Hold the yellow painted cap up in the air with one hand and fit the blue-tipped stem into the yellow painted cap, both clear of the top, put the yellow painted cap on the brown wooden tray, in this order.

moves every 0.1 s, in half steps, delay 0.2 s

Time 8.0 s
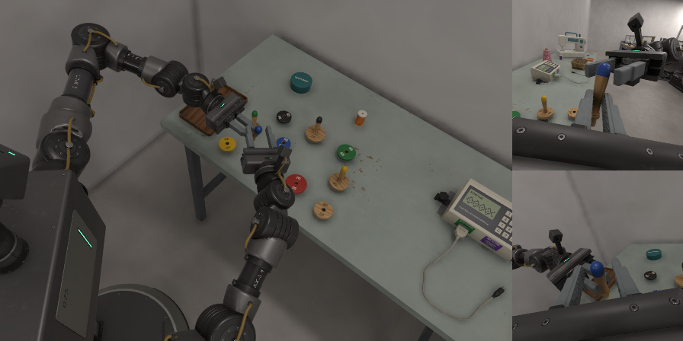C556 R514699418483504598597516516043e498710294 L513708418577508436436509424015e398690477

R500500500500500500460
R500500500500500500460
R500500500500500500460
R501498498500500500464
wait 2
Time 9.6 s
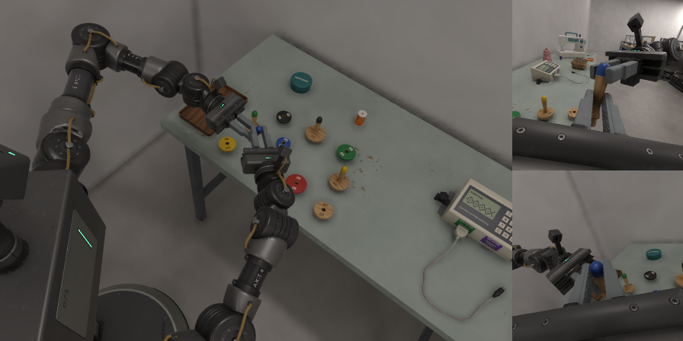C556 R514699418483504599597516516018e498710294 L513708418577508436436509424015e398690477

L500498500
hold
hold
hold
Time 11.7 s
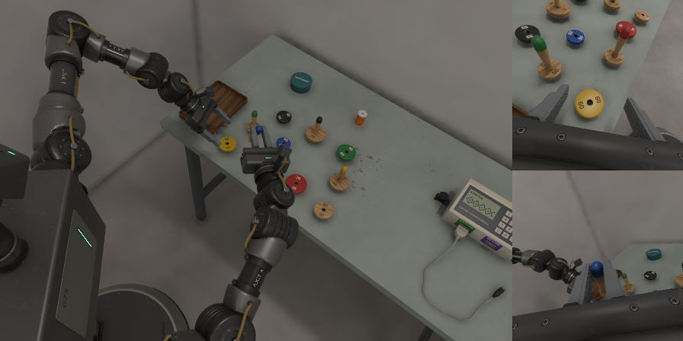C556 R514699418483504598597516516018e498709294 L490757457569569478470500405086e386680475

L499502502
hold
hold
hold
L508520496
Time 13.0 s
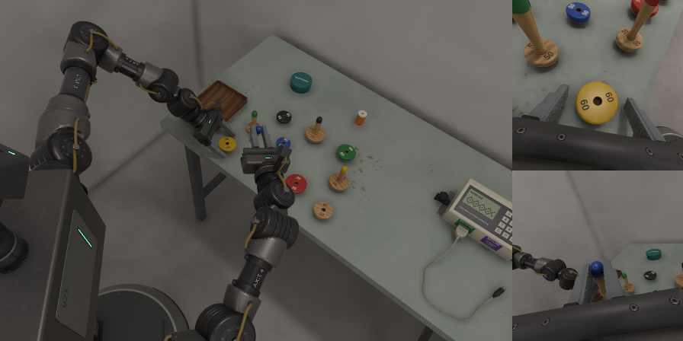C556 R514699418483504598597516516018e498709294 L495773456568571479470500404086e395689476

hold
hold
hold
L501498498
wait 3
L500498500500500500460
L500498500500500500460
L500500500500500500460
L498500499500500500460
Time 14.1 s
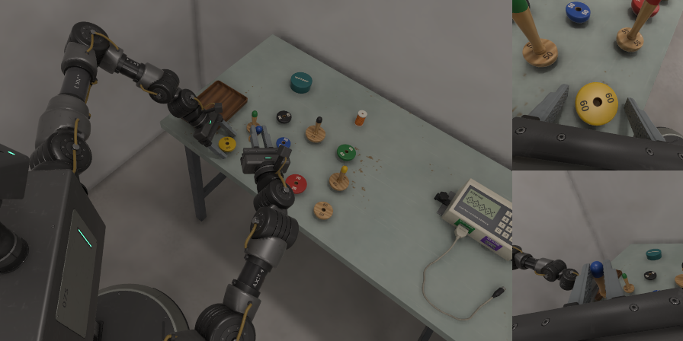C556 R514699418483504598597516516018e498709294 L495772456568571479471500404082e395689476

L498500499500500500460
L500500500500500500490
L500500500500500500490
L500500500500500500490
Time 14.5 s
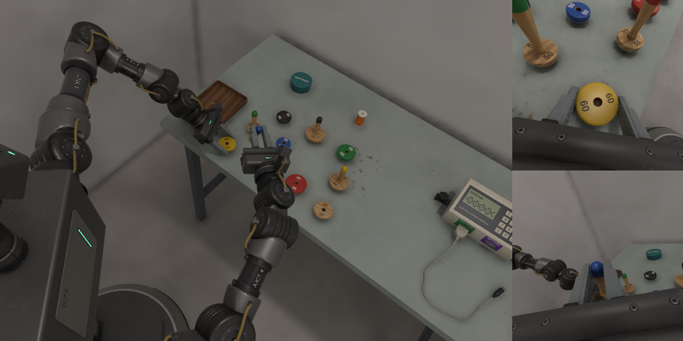C556 R514699418483504598597516516018e498709294 L495772456568571479471500404058e395689476

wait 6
R503502499 L501478498502502501500
R503504497501500498500 L501452498501504503500
R505504493503500497500 L503424491503510503500
R503506491504500495500 L509408480507516505500
R506508489504498495500 L523414459513522507500
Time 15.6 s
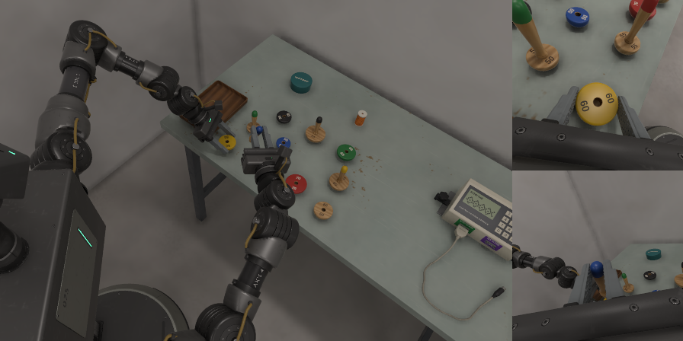C556 R515699418483504599597516516018e498710293 L495766456567571478469500405058e393686476

R508510490502498494500 L536426441514528509500
R510510489503498492500 L544440429516530510500
R510512489505498493500 L547450427515532512500
R508512488505498493500 L546452423518532510500
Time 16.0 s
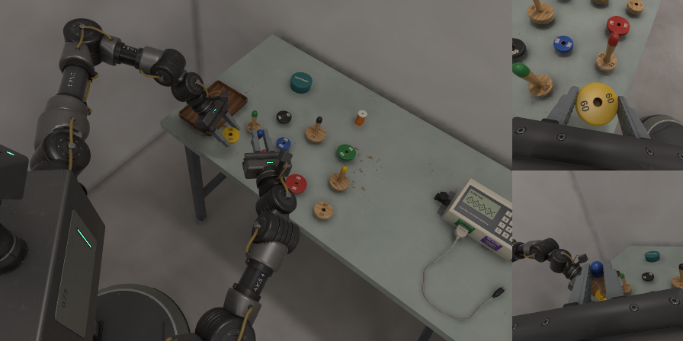C556 R516701416482502598598511517018e499711292 L500750447559576474453506412058e401689477

R508512488505500493500 L546452423518532510500e629528482
R508510490505500493500 L547452421516534510500e636500474
R508508490504498495500 L548452424515532512500e628470467
R507506492501498496500 L544456431516530510500e610452465
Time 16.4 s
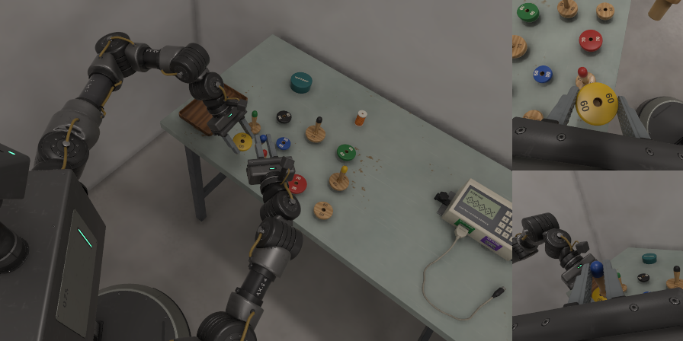C556 R517704414482500598598506518018e499713290 L509740432548583471434512425058e425695474

R503504492501500496500 L535462442514524507500e586448467
R501502496 L522474463509516505500e553460476
R499500497501500498500 L512484479503510503500e529474485
hold
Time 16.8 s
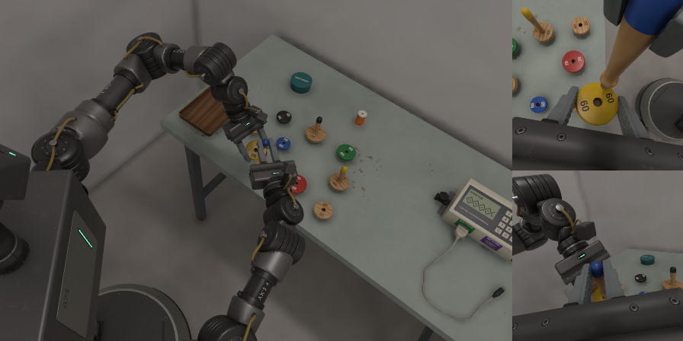C556 R519705412481499598598503519018e500713289 L518732419537589472420514441058e443686467

hold
hold
hold
hold
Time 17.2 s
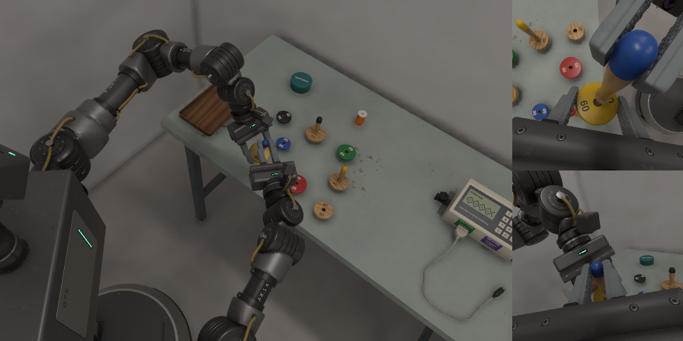C556 R519705412481499598598502519018e500714289 L518731417535589471419513443058e445685467

R500500500
R499504502
R500510506501500498500
R497512508499500497500
R497512508
R499510504
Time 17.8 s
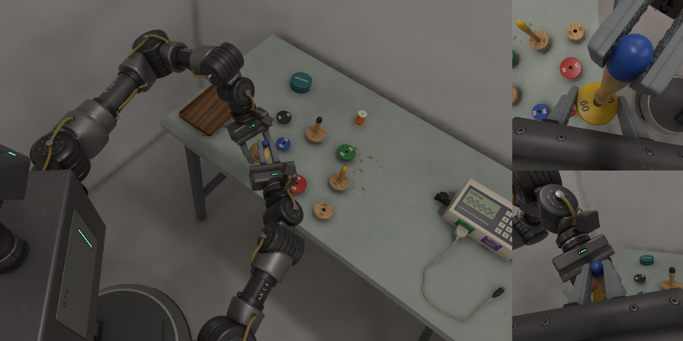C556 R519707413481499598598501519018e499714290 L519731417535589471419513443058e445685467

R499510502
R499508502 L501500498502500501500
hold
hold
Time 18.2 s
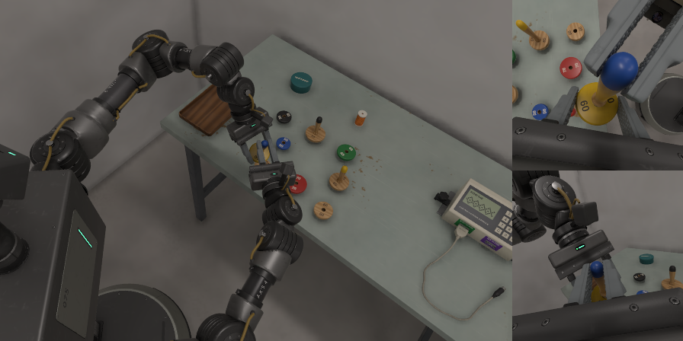C556 R518709414481500598598501519018e499714290 L518731417535589471419513443058e445685466

hold
R501500498
R501500498502500501500
R501502498
R500504500
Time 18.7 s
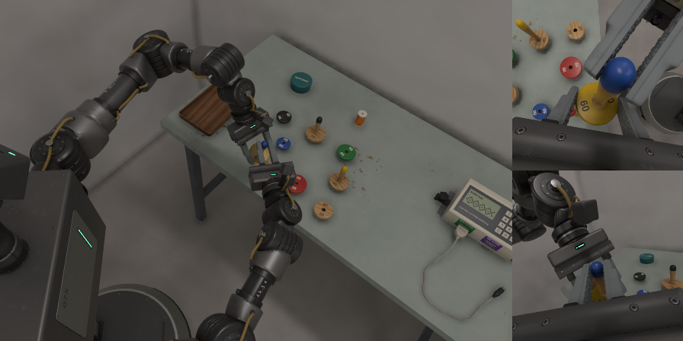C556 R519709414481499598598501519018e499715290 L519731417535590472419514443058e445684466

R499504502
hold
hold
hold
R499506502
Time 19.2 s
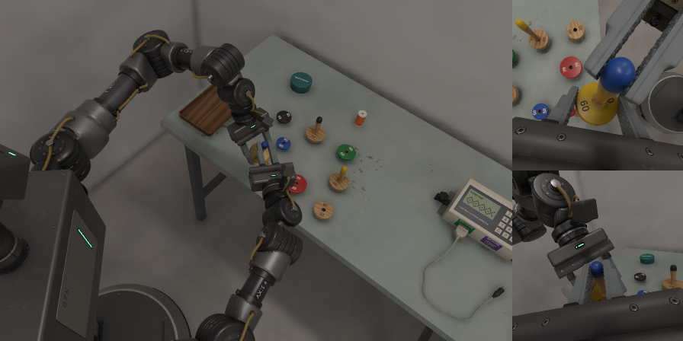C556 R519709414481499598598502519018e498715290 L519731417534590472419514443058e445684466

R499512504
R498516506
R498516506
R498518506
R497520508 L499492497
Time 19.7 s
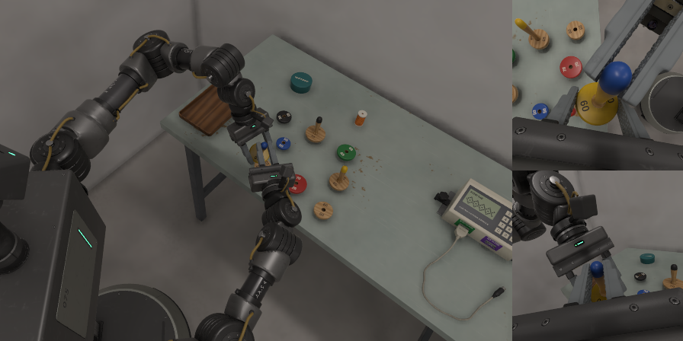C556 R518711414481498598598502519018e498716291 L519731418534590472419513443058e445685466

R497524508
R497524508
R500520506
hold
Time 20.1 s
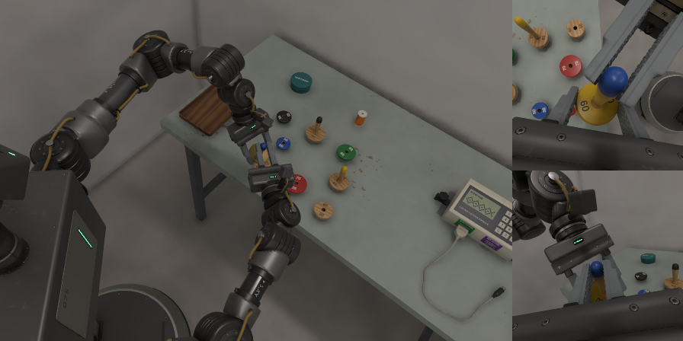C556 R518713415480497598598502520019e497717292 L518732418534590473419513443058e445685466

R499510502
R501502498
R501494496
R501492496
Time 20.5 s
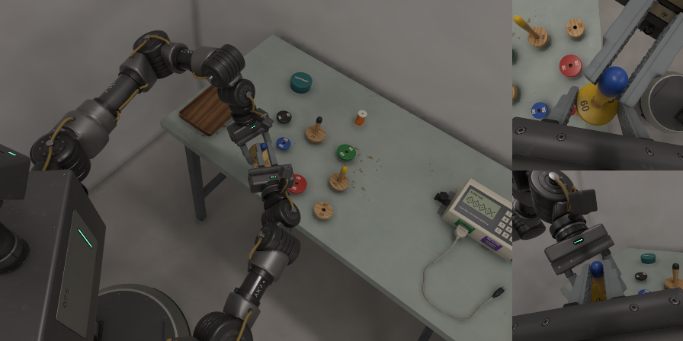C556 R518713415480498598598501520018e497717292 L518732418534590472419513443058e445685466

R501494496
hold
hold
R501500498500500500524
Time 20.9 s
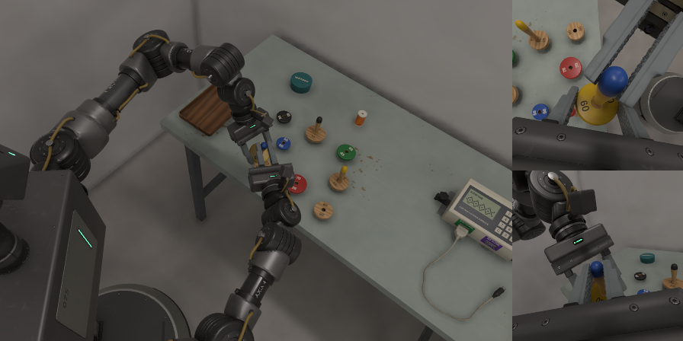C556 R518711414481499598598502519018e498716291 L519731417535589472419514444058e445684466

hold
hold
hold
R499500497 L500500500
R503502480 L497502509498496499500
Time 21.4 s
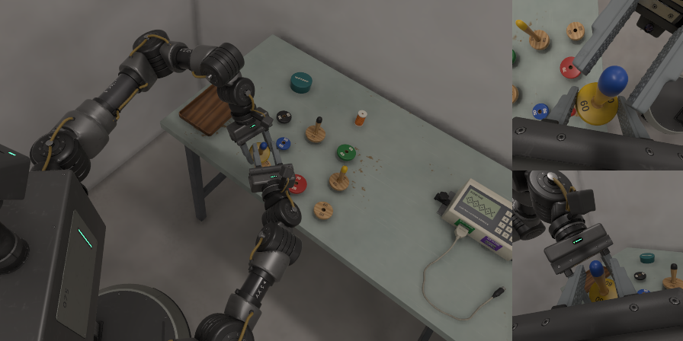C556 R518711414481499598598502519042e498716291 L518731417535589472419514443058e445684466

R508506458e509522463 L490506522497492497500
R511508432496500499500e514528437 L479512541496484494500e448506526
R507508413490500499500 L470518561496476494500e425510531
R500504404480500495500 L463522580494470494500e406514537
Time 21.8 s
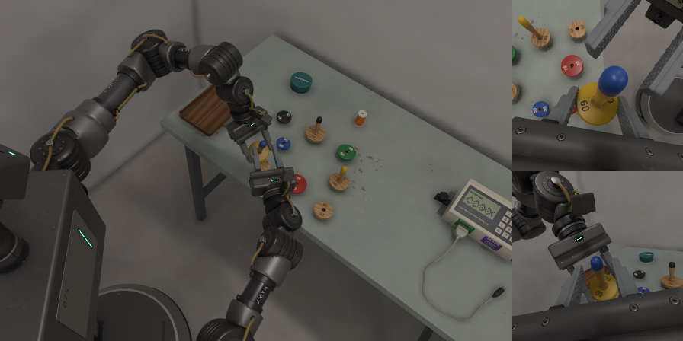C556 R520712409481499598598502519042e500720284 L517731420537589472421514440058e439685469

R494500402472500494500 L459526594493466491500
R491496406470500494500 L457526597491466490500
R490496414472498494500 L455526597491466490500
R492496433478498496500 L455526597493466491500
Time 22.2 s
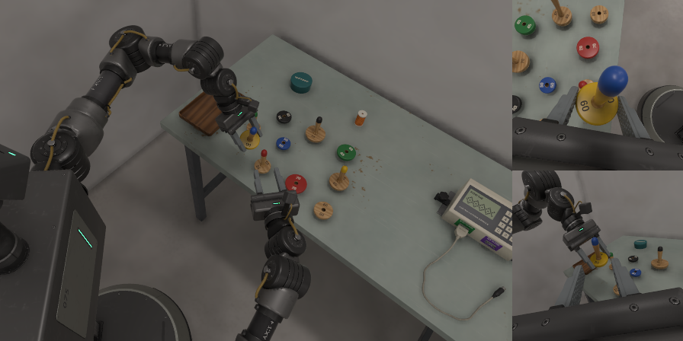C556 R520713389482514597598501518042e505717265 L510737437547585477437514424058e419688475

R496496456484498498500 L455526599493464491500
R497498480 L457526599493464491500
L457526599491464490500
L454528600491464490500
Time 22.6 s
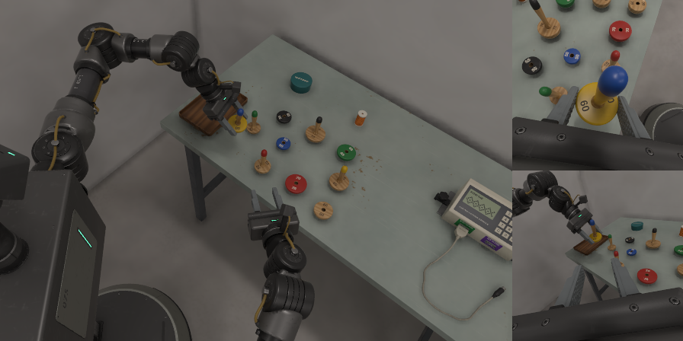C556 R519713377482528594598501518042e507712257 L501742457557581485458513410058e398688477

R500500500 L455526599493464491500e431494492
L455526597493464491500e442498490
L456528595493464491500
L457534593493466491500
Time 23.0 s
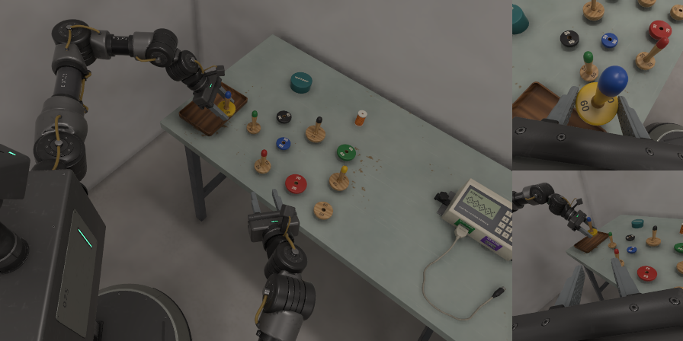C556 R518713377481528594598502519042e507712257 L491748478564576496483508402058e384687475

L462542584493468491500
L471556564494470492500
L481566542496474494500
L491568520497482497500
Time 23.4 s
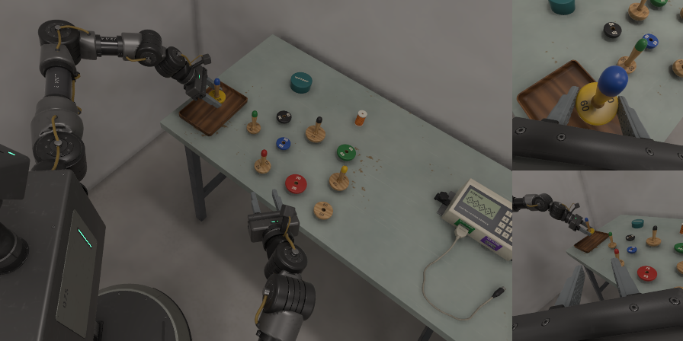C556 R518713377481528594598502519042e507712257 L483756496569572507507503400058e378686474

L498562506497488497500
L501544498
L499526497
hold
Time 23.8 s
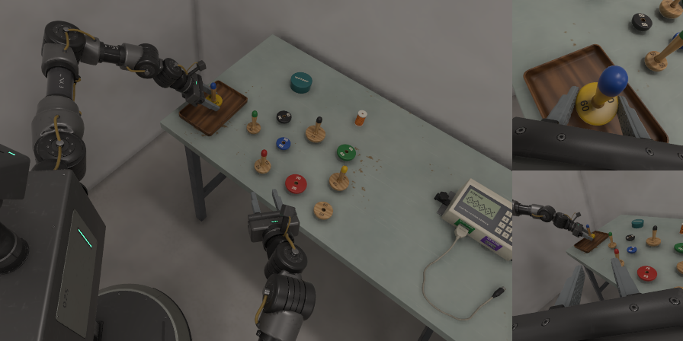C556 R518713377481528594598502519042e507712257 L481769500569571513519500402058e381688474

L501502498
L501500498500498500500
hold
hold
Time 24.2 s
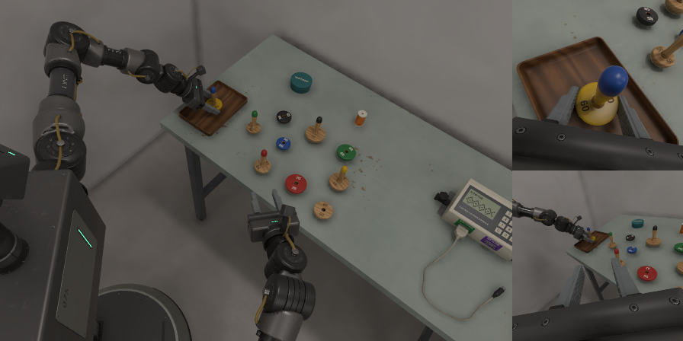C556 R518713377481528594598502519042e507712257 L481771500570571514519500402058e382688475

hold
L498500499500500500524
hold
hold
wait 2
